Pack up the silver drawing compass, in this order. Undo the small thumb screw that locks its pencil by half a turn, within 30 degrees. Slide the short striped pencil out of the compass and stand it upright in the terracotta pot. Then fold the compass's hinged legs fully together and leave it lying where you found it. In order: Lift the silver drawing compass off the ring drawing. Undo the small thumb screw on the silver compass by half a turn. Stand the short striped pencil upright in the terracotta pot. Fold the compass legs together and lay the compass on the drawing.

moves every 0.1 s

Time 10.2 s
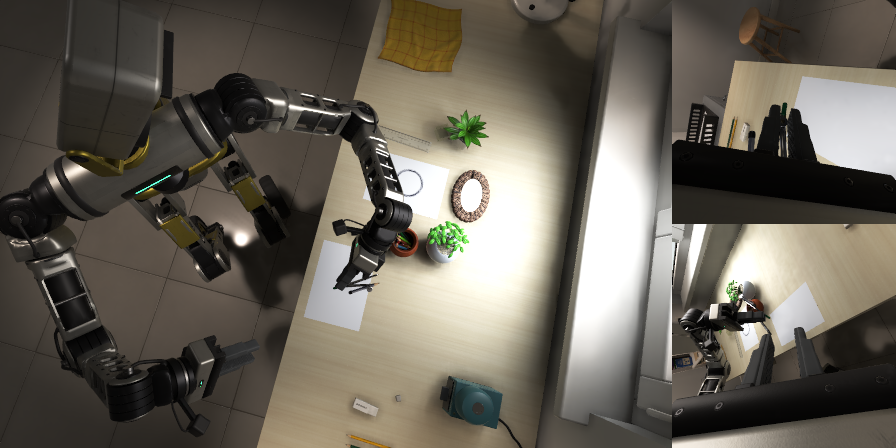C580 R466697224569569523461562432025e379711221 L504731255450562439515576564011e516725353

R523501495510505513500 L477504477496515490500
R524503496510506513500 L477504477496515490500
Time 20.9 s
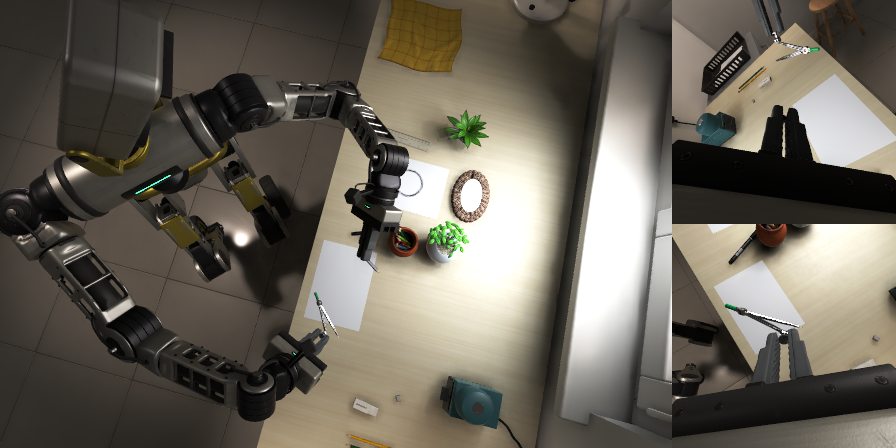C580 R497718230545581537580482442012e407697231 L519716271478548415447568551005e505730372

L519504508504488514500
L519503509503488513500
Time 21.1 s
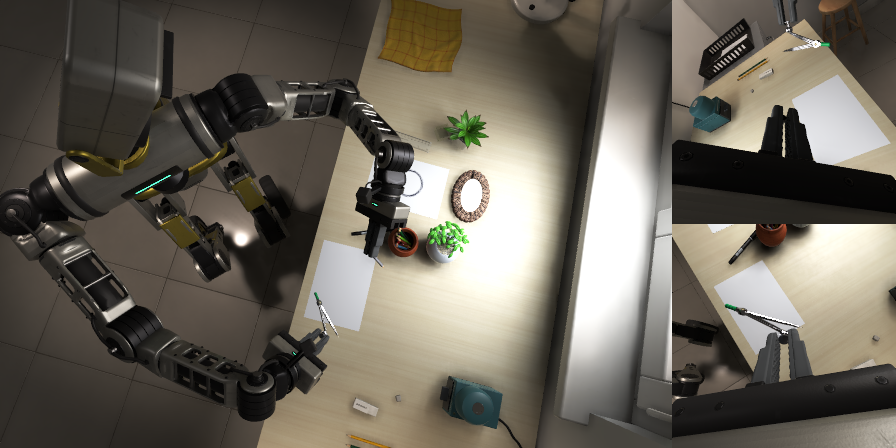C580 R497718230545581537580482442012e407697231 L523716273481548414436560548005e505730373

L519503509503488513500
L519504509504488514500
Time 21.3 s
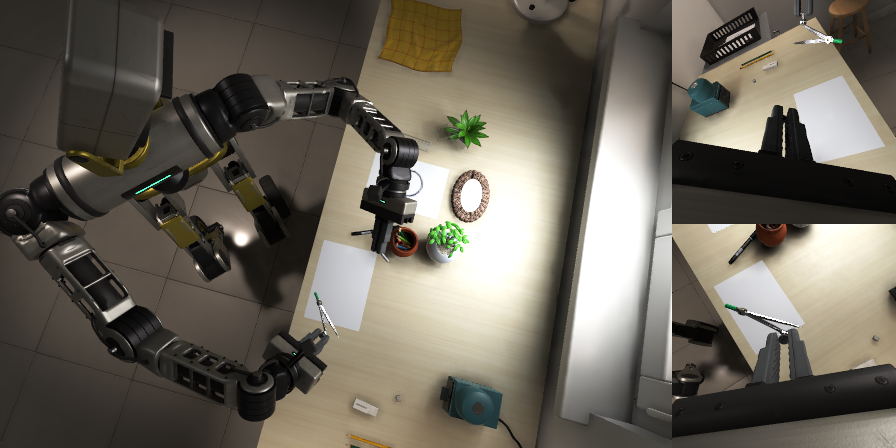C580 R497718230545581537580482442012e407697231 L527717275484548414426552543005e504730374

L519504509504488514500
R500500500500499499500 L519504509504488514500
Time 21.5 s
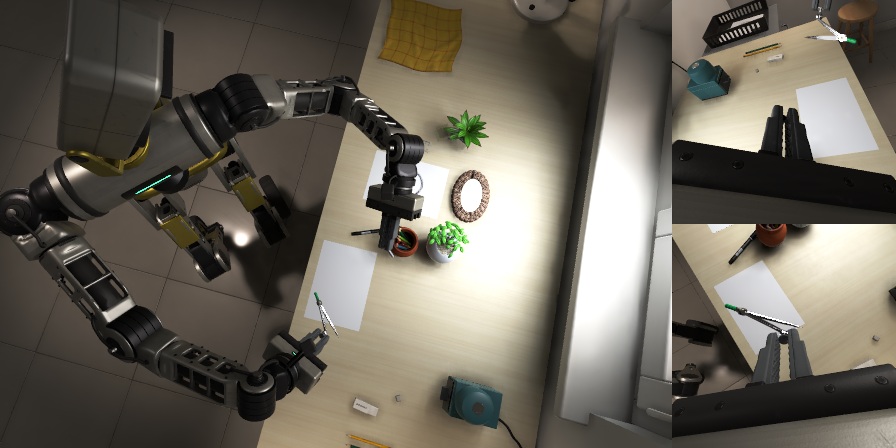C580 R497718230545581537580482442012e407697231 L532718277487549414417542537005e504730375

R500500500496492496500 L520504509504488513500
R500500500491485493500 L520504509504488513500
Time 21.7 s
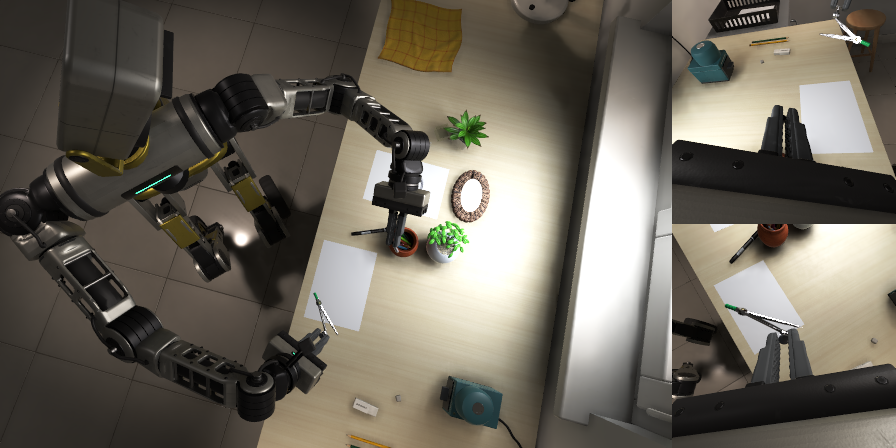C580 R497718230546580538582479447012e407697231 L536719279489550414410532530005e504729375

R500500500487477490500 L520504510503487514500
R500500500484471487500 L520504510503487514500
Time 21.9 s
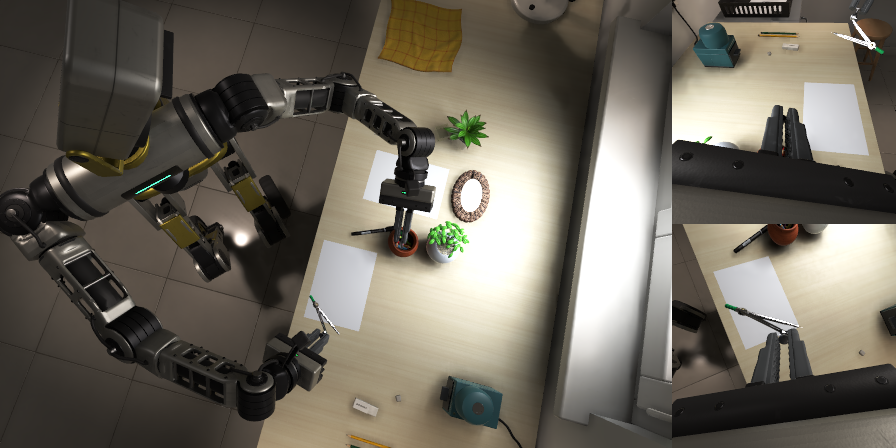C580 R497718230546581538587468463012e407697231 L540720281492551414405522522005e504728376

R500500500482469486500 L520504510504488513500
R500500500482468485500 L520504510504488513500
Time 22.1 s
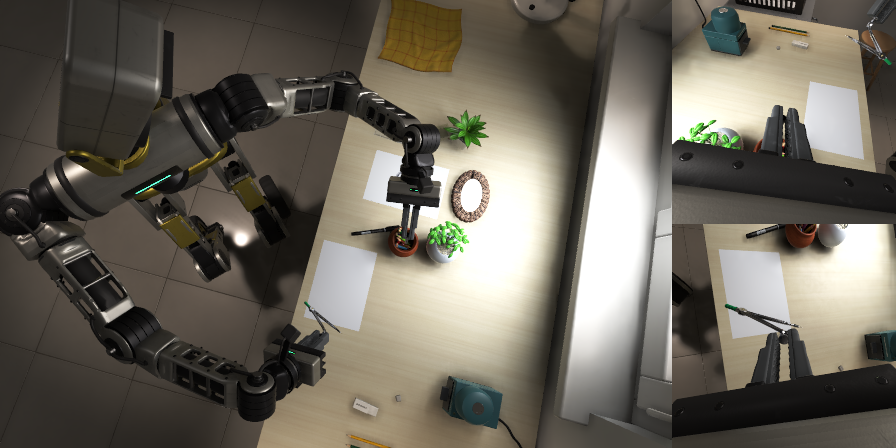C580 R497718230545581537589455489012e406696231 L545721284495553415401511513005e505727376

R500500500482468485500 L520505510503488514500
R500500500482469486500 L519505510503489513500
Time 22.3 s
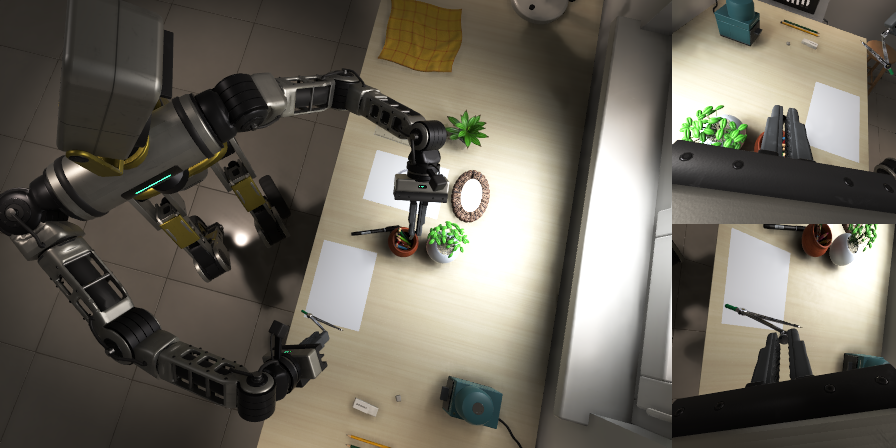C580 R497718230546581538582446517012e406696230 L549722286497554416400500504005e506726377

R500499501485474488500 L516503508503491510500
R500499500489481491500 L512502506502493507500
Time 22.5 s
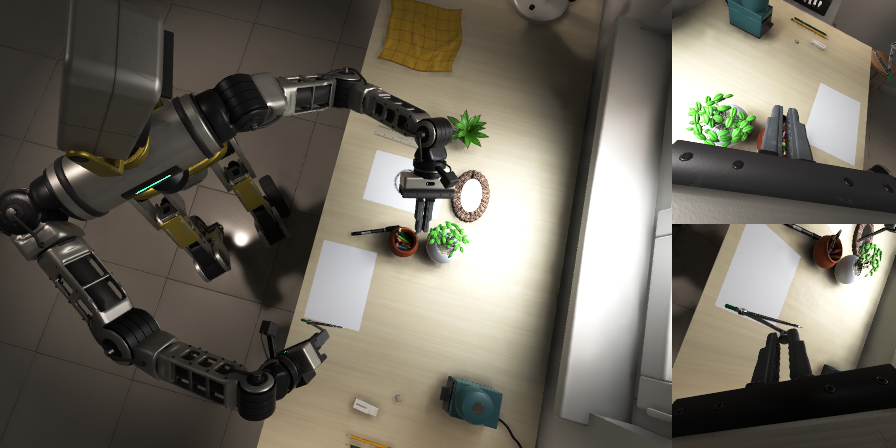C580 R497718230546581537571442540012e406696230 L553722288498556417400492497005e507725377

R500500499494490495500 L506501503501496504500
hold
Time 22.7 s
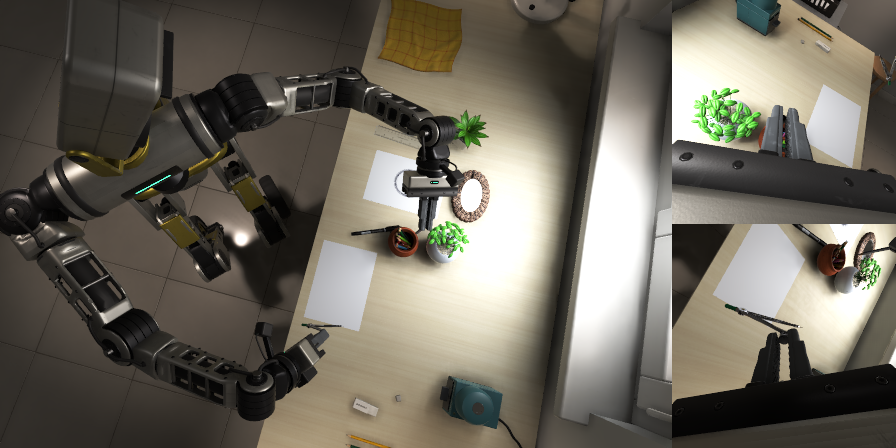C580 R497718230546581537564441549012e406696230 L554723289499556417401488493005e507725377

R500500500500499500500
hold
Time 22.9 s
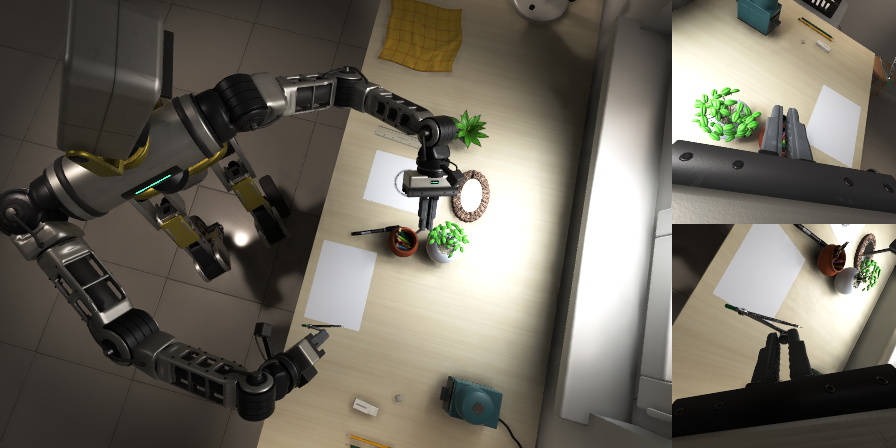C580 R497718230546581538564441549012e406696230 L554723289499556417401488493005e507725377

hold
L498512499500500500507
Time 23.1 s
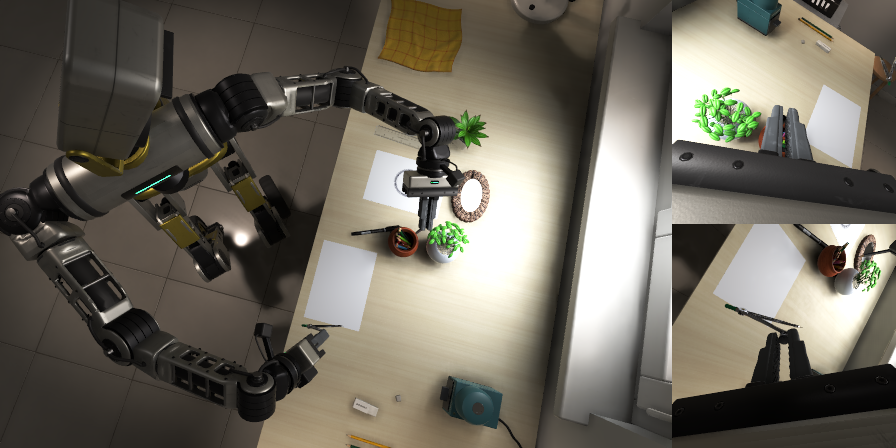C580 R497718230546581538564441549012e406695230 L554723289499556417401488493005e507725377

L497525498
L497531498
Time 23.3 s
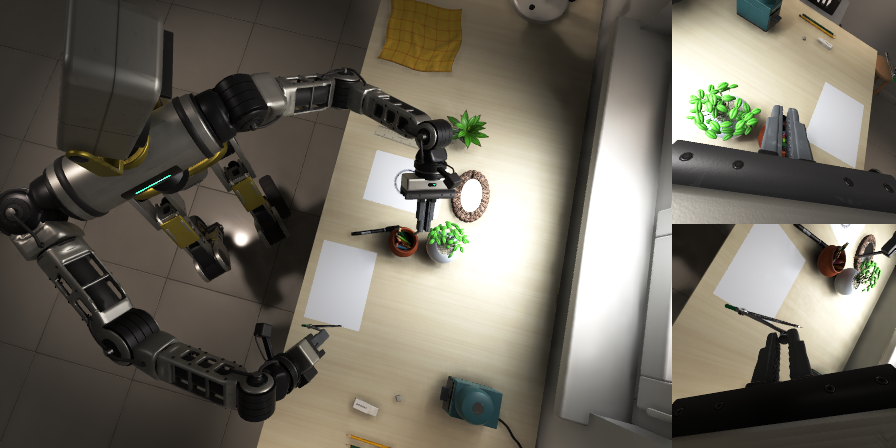C580 R497718230546581538564441549012e406695230 L554728288499556417401488493005e505727377

L496531498500500500507
L497527498e489513497
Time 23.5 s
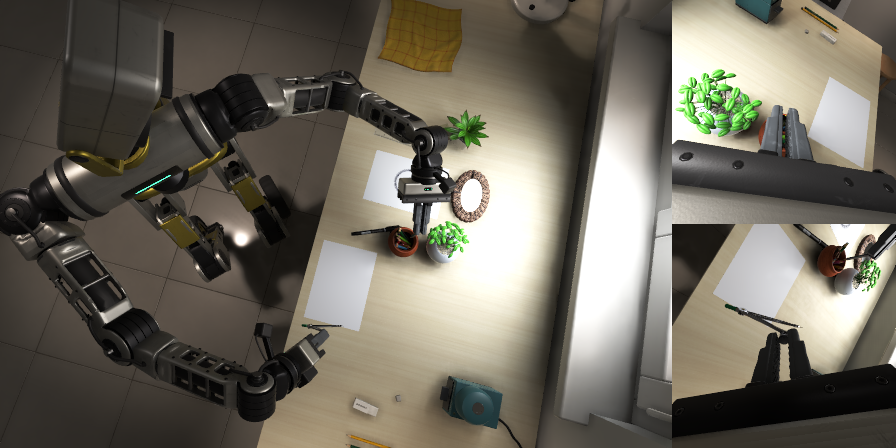C580 R497718230546581538564441549012e406695230 L553735288499556417401488493006e502730377

L498522499
L498516499
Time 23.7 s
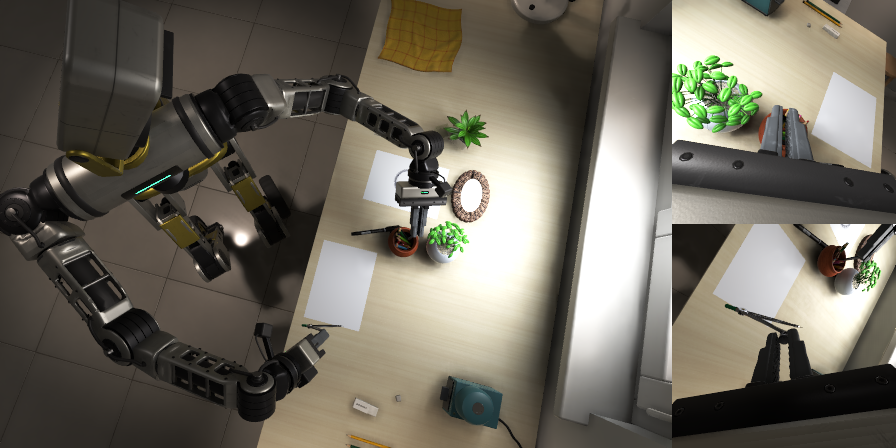C580 R497718230546581538564441549012e406695230 L552740287499556417401488493006e500732377

L498513499
L498512499
